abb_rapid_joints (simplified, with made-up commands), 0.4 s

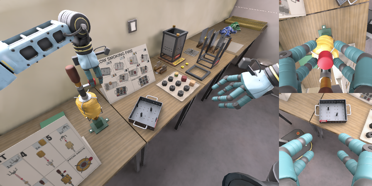R joints 64 122 -59 126 134 -65 36, 347 -364 369, 34 48 -81, 82 -58 0, 45, tips 19 -31 131, 19 31 131, -19 31 131, -19 -31 131. L joints 100 17 -89 64 -83 98 -114, 563 86 349, 0 0 -100, -95 -32 0, 28, tips 18 22 131, 19 -23 131, -19 -22 131, -19 22 131. Torso joints 809. Base. Head -13 47. Camera 131 -19 689, 67 -15 -73, -22 -98 0
T_ROB_R: MoveAbsJ [64.1,122.3,-58.8,126.2,134.3,-65.4,36.2], v10, fine, tool0;
T_ROB_R: g_MoveTo 44.9;
T_ROB_R: Set_thumb [18.6,-30.6,131.1];
T_ROB_R: Set_index [18.6,30.5,131.1];
T_ROB_R: Set_middle [-18.6,30.8,131.1];
T_ROB_R: Set_ring [-18.6,-31.1,130.9];
T_ROB_L: MoveAbsJ [100.3,17.1,-89.2,63.8,-82.7,97.6,-114.0], v10, fine, tool0;
T_ROB_L: g_MoveTo 28.4;
T_ROB_L: Set_thumb [18.5,21.9,130.8];
T_ROB_L: Set_index [18.6,-22.7,130.7];
T_ROB_L: Set_middle [-18.6,-22.2,130.9];
T_ROB_L: Set_ring [-18.6,22.4,130.8];
Set_torso [808.9];
Set_base [0.0,0.0,0.0];
Set_head [-12.6,46.8];

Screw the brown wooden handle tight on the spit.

T_ROB_R: Set_thumb [18.6,-30.9,131.7];
T_ROB_R: Set_index [18.6,30.9,131.1];
T_ROB_R: Set_middle [-18.6,31.2,130.7];
T_ROB_R: Set_ring [-18.6,-31.5,131.3];
T_ROB_L: MoveAbsJ [100.4,15.7,-89.6,60.1,-82.8,97.7,-109.6], v40, fine, tool0;
T_ROB_L: g_MoveTo 17.5;
T_ROB_L: Set_thumb [18.5,20.5,131.7];
T_ROB_L: Set_index [18.6,-21.1,131.0];
T_ROB_L: Set_middle [-18.6,-21.2,131.5];
T_ROB_L: Set_ring [-18.6,21.4,131.4];
